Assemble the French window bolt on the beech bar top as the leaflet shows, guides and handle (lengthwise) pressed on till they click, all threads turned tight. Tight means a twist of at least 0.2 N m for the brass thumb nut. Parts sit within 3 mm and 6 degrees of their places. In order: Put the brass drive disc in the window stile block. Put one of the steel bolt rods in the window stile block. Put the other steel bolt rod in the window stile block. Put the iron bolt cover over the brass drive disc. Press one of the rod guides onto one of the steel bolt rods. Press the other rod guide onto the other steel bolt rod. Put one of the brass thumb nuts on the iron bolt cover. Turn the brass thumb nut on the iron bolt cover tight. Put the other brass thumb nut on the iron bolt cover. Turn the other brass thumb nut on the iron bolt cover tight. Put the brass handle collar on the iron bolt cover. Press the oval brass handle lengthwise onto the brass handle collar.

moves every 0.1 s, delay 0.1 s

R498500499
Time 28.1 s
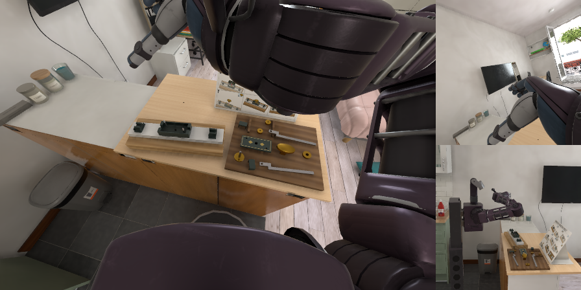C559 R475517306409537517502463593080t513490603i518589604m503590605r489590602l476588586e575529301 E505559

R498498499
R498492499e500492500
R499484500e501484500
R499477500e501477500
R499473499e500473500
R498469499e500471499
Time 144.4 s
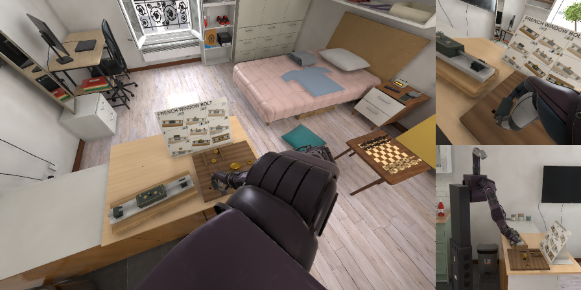C555 R490675315467593481449499586020t512516605i512561605m505537553r492535547l482534543e570595305 E452555

R434467506
R431477507499502500500r499501499l500501499
R429490507
R439504506500502500500e449527501
R462517503
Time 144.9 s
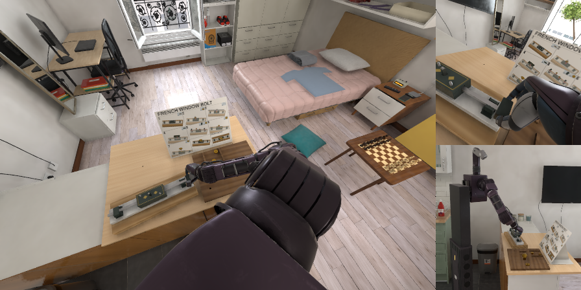C555 R458666319467593482452500588020t512516605i512561605m505538553r491536547l482535542e548606310 E452555

R483518502
R496511500500501500500
hold
hold
hold
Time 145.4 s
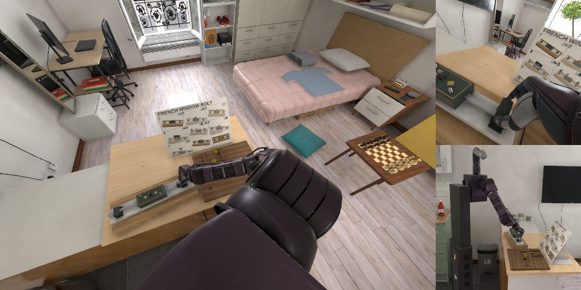C555 R454671320467593482453500588020t512516605i512561605m505538553r491536547l482535542e543609309 E452555

R499500499501500501500
R500502498504500502500
R501503497507500504500
R502504495509501505500
R503505495509501504500
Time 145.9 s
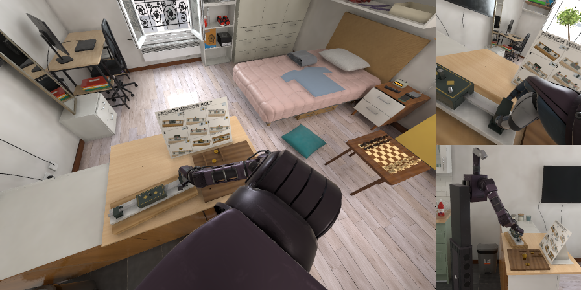C555 R454672319463592489454492588020t512516605i512561605m505538553r491536547l482535542e545611304 E452555

R501505497506500503500
R500504499503500501500
R498502501
R498501502
R498501502497500497500
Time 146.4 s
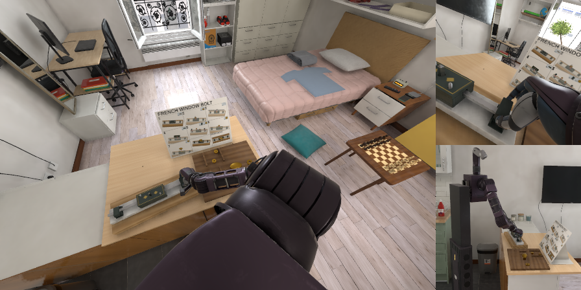C555 R454674319461592495454486588020t513516605i512561605m505538553r491536547l482535542e545613301 E452555

R498502502495501493500
R497502502494501489500
R496503501495500488500
R497502500498500491500
R498502499500500494500
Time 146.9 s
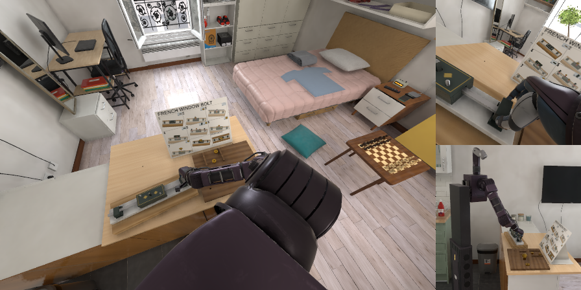C555 R454676319475596488454499589020t513516605i512561605m505538553r491536547l482535542e540612306 E452555

R498501498500500498500
R498501498499500501500
R500501499497500506500
R502502500496500509500e510496502
R503503501496500509500
